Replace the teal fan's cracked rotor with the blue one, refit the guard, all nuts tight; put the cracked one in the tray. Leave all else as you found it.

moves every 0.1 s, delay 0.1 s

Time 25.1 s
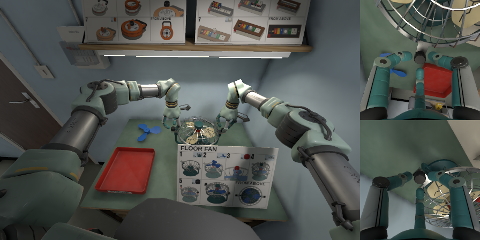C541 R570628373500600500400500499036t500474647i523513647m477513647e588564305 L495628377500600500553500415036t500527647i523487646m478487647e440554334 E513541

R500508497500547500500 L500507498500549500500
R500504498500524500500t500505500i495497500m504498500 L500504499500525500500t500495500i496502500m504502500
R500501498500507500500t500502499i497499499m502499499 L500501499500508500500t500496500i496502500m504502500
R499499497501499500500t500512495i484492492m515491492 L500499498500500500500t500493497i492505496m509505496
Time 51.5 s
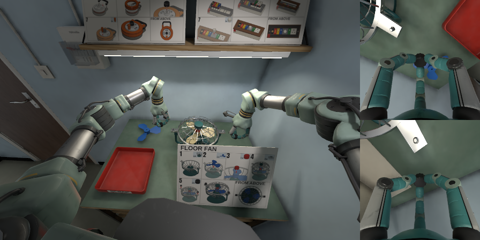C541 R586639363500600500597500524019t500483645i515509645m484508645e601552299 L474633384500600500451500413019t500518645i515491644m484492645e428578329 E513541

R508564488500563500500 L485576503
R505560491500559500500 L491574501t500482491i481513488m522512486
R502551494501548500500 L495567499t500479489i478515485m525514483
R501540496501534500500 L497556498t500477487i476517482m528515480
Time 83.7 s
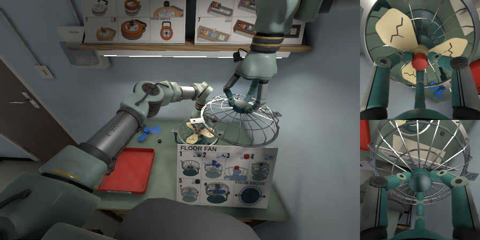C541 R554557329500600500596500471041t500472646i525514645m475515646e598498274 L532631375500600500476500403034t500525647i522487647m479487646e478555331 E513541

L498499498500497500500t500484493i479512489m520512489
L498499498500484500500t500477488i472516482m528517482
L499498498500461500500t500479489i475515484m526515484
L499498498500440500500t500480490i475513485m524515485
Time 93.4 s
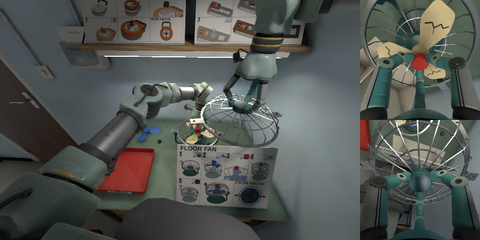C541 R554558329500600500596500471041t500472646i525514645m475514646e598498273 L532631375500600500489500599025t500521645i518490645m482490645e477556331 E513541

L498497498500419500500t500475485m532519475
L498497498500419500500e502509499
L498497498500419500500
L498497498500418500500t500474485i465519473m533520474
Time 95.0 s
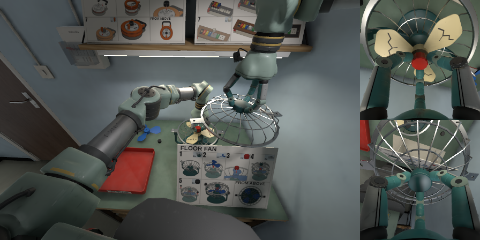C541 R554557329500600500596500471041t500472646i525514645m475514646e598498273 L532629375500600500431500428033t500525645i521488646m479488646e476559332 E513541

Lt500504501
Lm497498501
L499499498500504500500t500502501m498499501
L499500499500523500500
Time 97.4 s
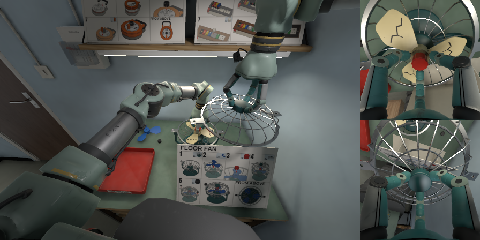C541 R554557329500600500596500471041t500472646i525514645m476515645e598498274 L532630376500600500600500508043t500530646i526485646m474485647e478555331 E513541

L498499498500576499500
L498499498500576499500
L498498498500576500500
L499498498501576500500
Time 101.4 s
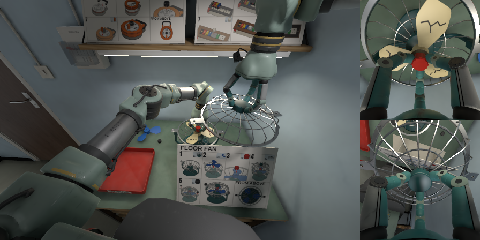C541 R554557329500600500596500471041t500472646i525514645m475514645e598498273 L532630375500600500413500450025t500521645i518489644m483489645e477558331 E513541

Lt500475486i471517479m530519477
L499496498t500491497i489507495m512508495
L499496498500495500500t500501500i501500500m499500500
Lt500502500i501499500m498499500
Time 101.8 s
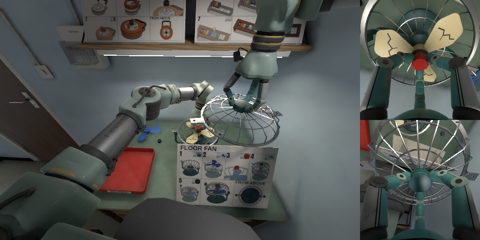C541 R554557329500600500596500471041t500472646i525514645m475514645e598498273 L532629375500600500431500428028t500522646i519489645m482489646e477558331 E513541

Lt500503499i502498499m498499499
Lt500503499i502498499m497498499
hold
Lt500501500i502499500m497498500
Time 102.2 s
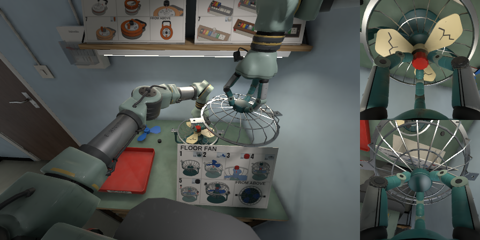C541 R554557329500600500596500471041t500472646i525514645m475514645e598498273 L532629376500600500431500427035t500526645i521487644m479487645e477558331 E513541

L498499498t500502501i503499501m497498501
L498499498500504500500t500503501i503499501m497499501
L498499498500524500500t500503501i503499502m497499501
L498500497500548500500t500502501i502499501
L498499497500567500500
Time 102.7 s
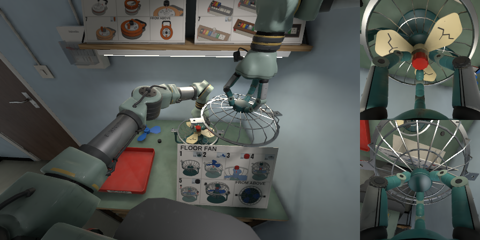C541 R554557329500600500596500471041t500472646i525514645m475514645e598498273 L532629376500600500423500436042t500529646i525486646m475485646e477558331 E513541

L498499497500576500500
L498499498500579500500
L498499498500581499500
L499499498500581500500
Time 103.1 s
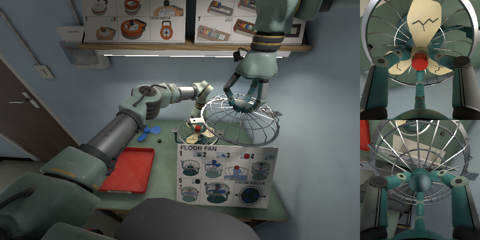C541 R554557329500600500596500471041t500472646i525514645m475514645e598498273 L532629375500600500401500512043t500530647i525485646m475485646e477557331 E513541

L499498498500581500500
L499498498501581500500
L499498498500581500500
L498499498500581500500
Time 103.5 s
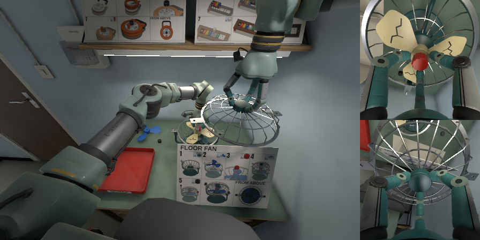C541 R554557329500600500596500471041t500472646i525514645m475514645e598498273 L532629375500600500446500584043t500530647i525485646m474485646e477556331 E513541

L498499498500581500500
L498498498500581500500
L498498498500577500500t500496500i497501500m503502500
L499498498500556500500t500495500i496502500
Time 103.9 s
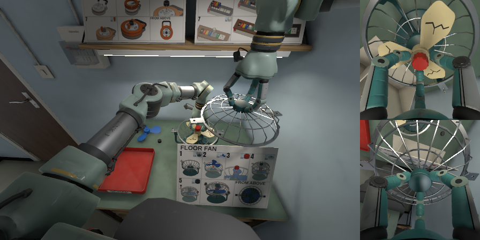C541 R554557329500600500596500471041t500472646i525514645m475514645e598498273 L532629375500600500531500595043t500530647i525485646m475485646e478555331 E513541

L499499498500531499500t500495500m504502500
L499499498500511499500t500495500i497502500m504502500
L498499498500501499500t500496500i497502500
L498499498500497500500t500499500i500500501m500500501
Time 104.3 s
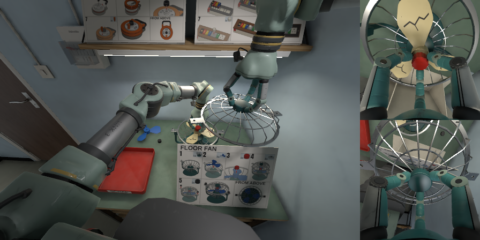C541 R554557329500600500596500471041t500472646i525514645m475514645e598498273 L532629375500600500563500578032t500524647i521488646m479488646e478555331 E513541

L498499498500493500500t500491496i489507495m511506495
L498498498500473500500t500481491i478513487m522513487
L498498498500451500500t500477488i473515482m527516482
L498497498500434500500t500479489i476513485m524514485
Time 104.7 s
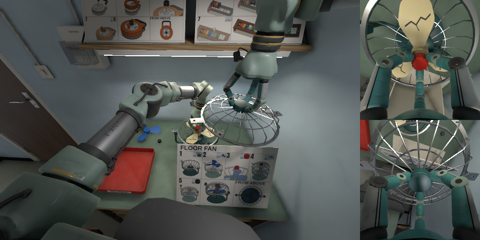C541 R554557329500600500596500471041t500472646i525514645m475514645e598498273 L532629375500600500550500586027t500521646i519490645m481489645e477556331 E513541

L498497498500426500500t500480490m523514486
L498497497500423500500t500479489i475515484m525515484
L498497497500421500500t500476486i471517479m529518479
L499497497500421500500t500473484i468519476m532520476
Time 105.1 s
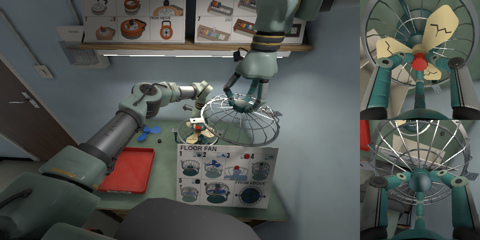C541 R554557329500600500596500471041t500472646i525514645m475514645e598498273 L532629375500600500474500597026t500521645i518489645m481489645e477556331 E513541

L499497498500420500500t500472483i467520474m534520474
L499496498500421500500t500471482i466520473m534521472
L499496498500421500500m534521473
L499496498500421500500
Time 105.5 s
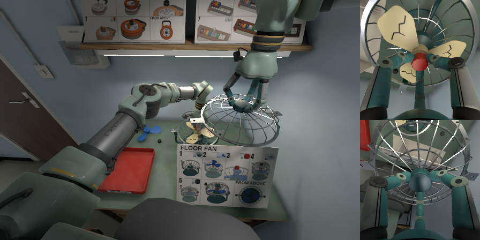C541 R554557329500600500596500471041t500472646i525514645m475514645e598498273 L532629375500600500410500543026t500520645i518489645m482489645e477557331 E513541

L499496498500420500500
L498496498500420500500
L498499498500424500500
L498500498500445500500
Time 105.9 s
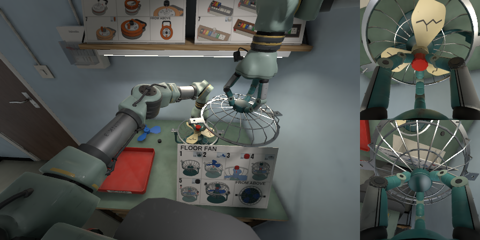C541 R554557329500600500596500471041t500472646i525514645m475514645e598498274 L532629376500600500409500459026t500520645i517489645m481489645e477557331 E513541

L499499498500468500500
L499496498
L499494498
hold
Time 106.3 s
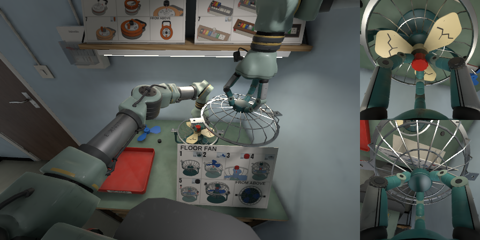C541 R554557329500600500596500471041t500472646i525514645m475514645e598498273 L532629375500600500430500429025t500520645i517489645m481489645e477557331 E513541

Li467522473m535520472
Rm535477474 L498497498
hold
Lt500473484i469520476m533519475
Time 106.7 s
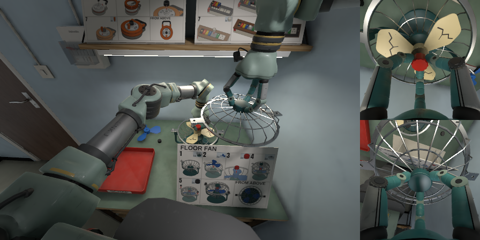C541 R554557329500600500596500471041t500472646i525514645m475514645e598498274 L532628376500600500430500428025t500520645i518489645m482489645e477557331 E513541

Lt500479489i475517483m527516482
Lt500480490i476516485m525515484
L499493497i476516484
Rt500528487i464480476 L498485497
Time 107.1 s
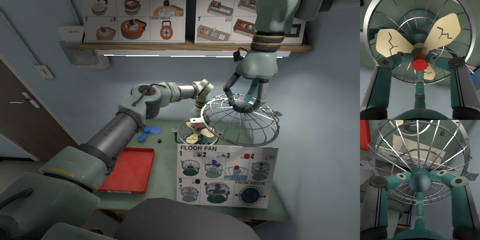C541 R554557329500600500596500471041t500472646i525514645m475514645e598498273 L532627375500600500430500428026t500521645i518489645m481489645e477557331 E513541

L494471495501502499500
L488460493502505498500
L474460486504510498500
Rt500528487i466480477m535479475 L461465478505515498500
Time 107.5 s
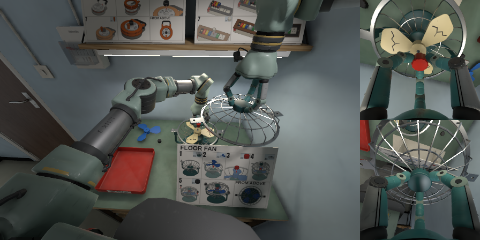C541 R554557329500600500596500471041t500471646i524514645m475513645e597498273 L529618374501600502427502431026t500521645i518489645m481489645e470549332 E513541

L448479471506520498500
Rt500527488i467481478m534479476 L438495466506524498500i477516485
L434514464506525499500t500477487i474517481m528516481
L435528463506524500500t500478488i475517483m526515482
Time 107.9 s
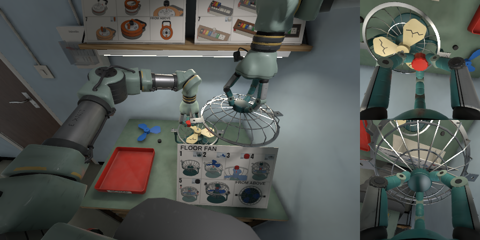C541 R554557329500600500596500471041t500471646i524514645m475513645e598498274 L512614366504600509413508451026t500521645i518489645m482489645e444544333 E513541

Ri468481479m533480477 L441541465504521501500t500480490i477515485m524514485
L447551468502517502500
L455559473499511503500t500480489m525515484
Rt500526488i469481480m533480478 L463566477496506503500
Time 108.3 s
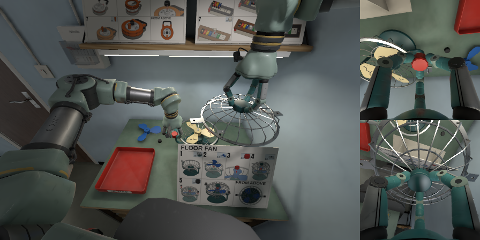C541 R554557329501600500596499471041t500471646i524514645m475513645e598498274 L494629356505599511405508469026t500521645i518489645m482489645e426551331 E513541

L471571482494502503500
L477575486493500503500
L484572490493501503500t500479489i476516484
L490566493494504502500t500478489m526515483
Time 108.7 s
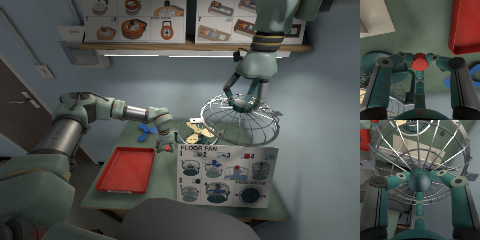C541 R554557329501600500596499471041t500471646i524514645m475513645e598498274 L486652351502600504404503471026t500521645i518490645m482489645e423565330 E513541

L495553495495506502500t500476487i473517481m528516481
L498539497497506501500
L500526498t500477487
L500518498t500479489i476516484m526515483
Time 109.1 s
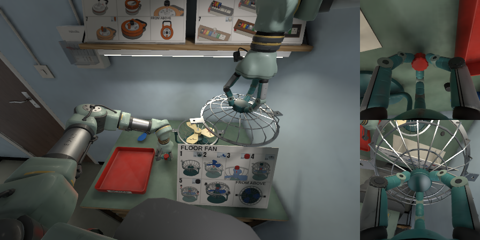C541 R554557329501600500596499471041t500471646i524514645m475513645e598498274 L484668350500600500403500476026t500521645i518490645m482489645e425575329 E513541

L500511498
hold
hold
hold
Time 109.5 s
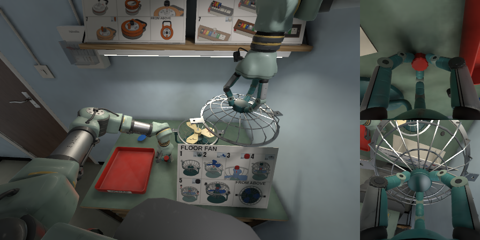C541 R554557329501600500596499471041t500471646i524514645m475513645e598498274 L484670350500600500403500477026t500521645i518490645m482489645e426577329 E513541

L500499499t500483492i480513488m520512488
Lt500495498i494504497m506504497
Lt500501500i501500500m499500500
Lt500502500i502499500m498499500
L500499499t500503500i503499500m498498500
Lt500504500i503498500m497498500
hold
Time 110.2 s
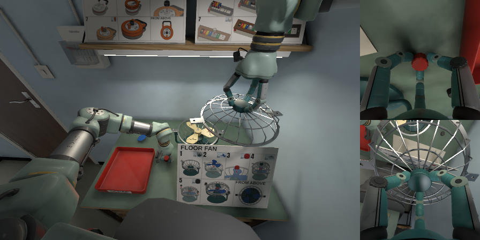C541 R554557329501600500596499471041t500471646i524514645m475513645e598498274 L484671350500600500403500477034t500525646i522488645m479487645e426577329 E513541

Lt500503500i502498500m497499500
Li502498501m498499501
Lt500502501i502499501m498499501
L501497500t500502501i502499501m498499501
L502497500
hold
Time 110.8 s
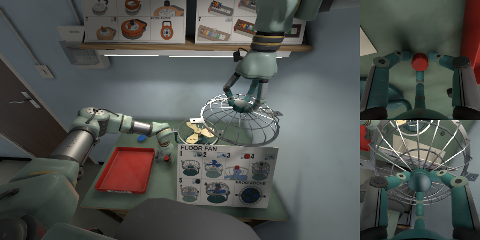C541 R554557329501600500596499471041t500471646i524514645m475513645e598498274 L484670351500600500403500477042t500529647i525486646m475486646e426577329 E513541

hold
Li501500500
Ri469481480m533481478
hold
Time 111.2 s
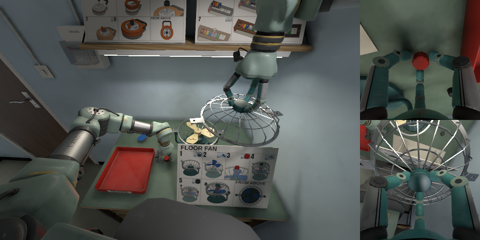C541 R554557329501600500596499471041t500471646i524514645m475514645e598498274 L485670351500600500403500477043t500530647i526485646m475485646e426577329 E513541

hold
L500492499
L500484499t500503500i502499500m498498500
L500468499501500500500e496479502
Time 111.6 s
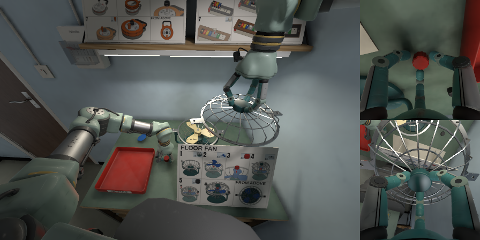C541 R554557329501600500596499471041t500471646i525513645m475514645e598498274 L485669351500600500403500477044t500530647i526485646m474485646e426576329 E513541

L501453498503501499500t500504500i503498500m496498500e492468502
L502436499506502498500t500503500i503498500m496498500
L503425499509504498500t500503500i504498500m496498500
L506418501511505497500
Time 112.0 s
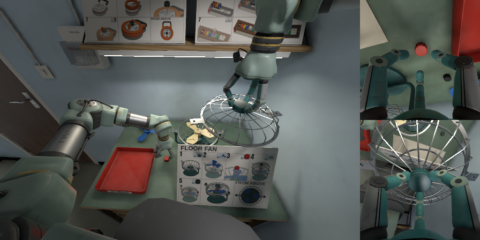C541 R554557329501600500596499471041t500471646i525513645m475514645e598498274 L485652351502600505402503479053t500534647i530483647m470483646e422565329 E513541

L510415503513506497500
L516416506513506496500t500501500e497451496
L523419510512505496500
L534426516509505497500
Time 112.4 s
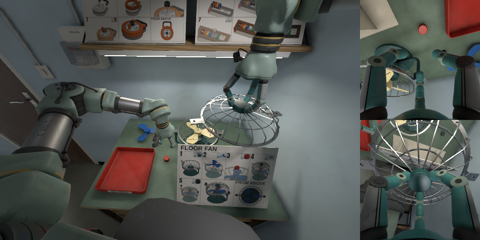C541 R554557329501600500596499471041t500471646i525513645m475514645e598498274 L490626354507598519402510486056t500536647i531482647m469482647e419549328 E513541

L546436522506506498500
L558455529501506499500
L567475534496506501500
L570497535492506503500
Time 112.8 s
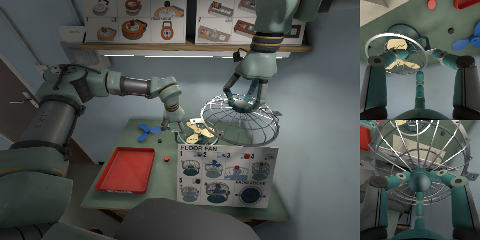C541 R554557329501600500596499471041t500471646i525513645m475514645e598498274 L506610363510597521401512492056t500536647i531482647m469482647e433540331 E513541

L568513534490506504500
L560525530489506505500
L550532525489505506500
L537532518490505505500
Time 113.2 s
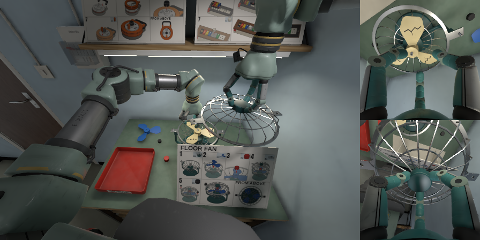C541 R554557329501600500596499471041t500471646i525513645m475514645e598498273 L525616372505600508400505498056t500536647i531482647m469482647e461546333 E513541

L524527512492504505500
L513518506495503503500
hold
hold
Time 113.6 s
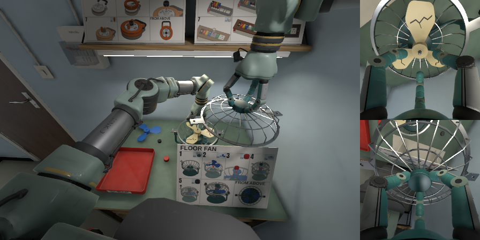C541 R554557329500600500596500471041t500471646i525513645m475514645e598498273 L532623376501600500400501501056t500536647i531482647m469482647e476553331 E513541

L499500499500500500500
hold
hold
hold
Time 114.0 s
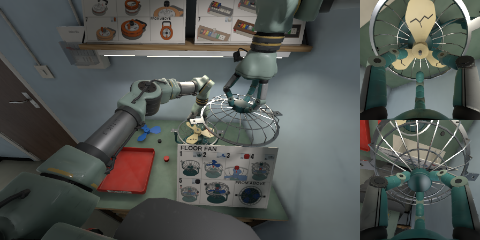C541 R554557329500600500596500471041t500471646i525513645m475514645e598498274 L532624376500600500400500501056t500536647i531482647m469482647e477553331 E513541

hold
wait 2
L496499497
hold
hold
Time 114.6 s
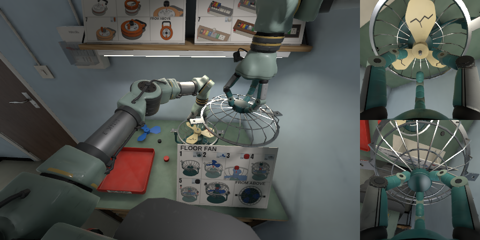C541 R554557329500600500596500471041t500471646i525513645m475514645e598498274 L532624376500600500400500501056t500536647i531482647m469482647e477553331 E513541

hold
Rt499527487
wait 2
L499503497
L499508497
L499515497
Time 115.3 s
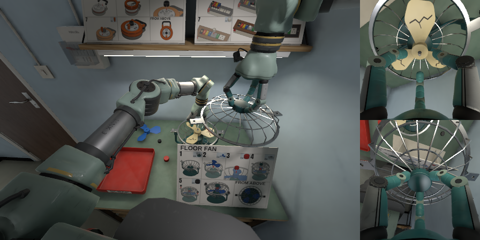C541 R554557329500600500596500471041t500471646i525514645m475514645e598498274 L532624376500600500400500501056t500536647i531482647m469482647e476554331 E513541

L499521497
L499523497
L499522497
L499517498500499500500
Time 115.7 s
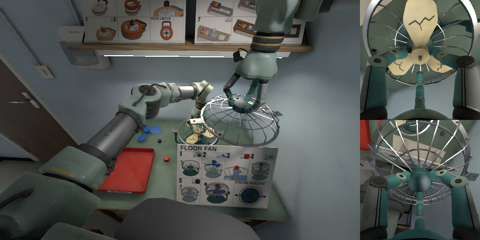C541 R554557329500600500596500471041t500471646i525514645m475514645e598498274 L532631375500600500400500501056t500536647i531482647m469482647e477558331 E513541

L498514498t500496500i496502500m503502500
L498509498t500495500m504502500
L498505498500500500500t500495500i496502500m504502500
Lt500495500i496502500m504502500
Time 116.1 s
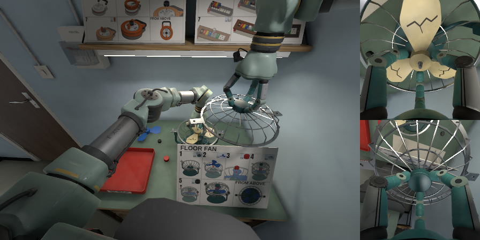C541 R554557329500600500596500471041t500471646i525514645m475514645e598498274 L532635375500600500400500500049t500532647i528484647m471483646e478561331 E513541

Lt500495500i496502500m504502500
Lt500499500i499500500m501501500
Lt500490496i488507495m512507495
Lt500481492i476514488m524514488
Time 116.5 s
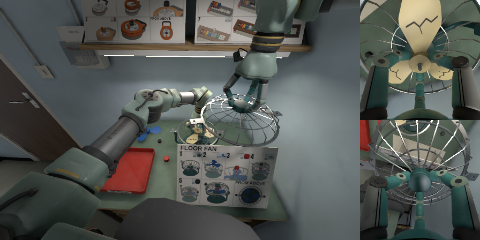C541 R554557329500600500596500471041t500471646i525514645m475514645e598498274 L532636375500600500400500501042t500528647i525485647m474485647e478561331 E513541

Lt500474487i469518481m531518481
L499497498t500474487i468518480m531519480
L499492498t500475488i469516482m529518482
L499486498t500477489i471516483m528517484
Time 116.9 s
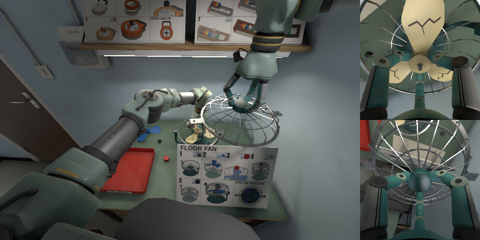C541 R554557329500600500596500471041t500471646i525514645m475514645e598498273 L532636375500600500400500501037t500526645i523487645m477486645e478561331 E513541

L499478497i471515483m527517484
L499473497t500478490i472515484m526517485
L499469498
L497468497
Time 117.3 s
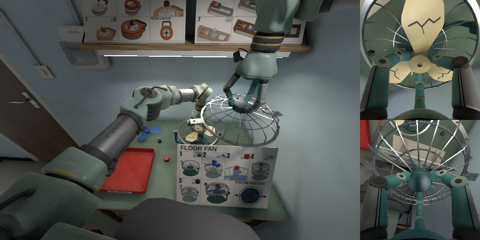C541 R554557329500600500596499471041t500471646i525514645m475514645e598498273 L532630375500600500400500501037t500526645i523487645m477486645e477557331 E513541

L486467493502500499500t500479490i473515485m526516485
L473468487504500498500
L457476482506500497500i473514485
L447485477508500496500
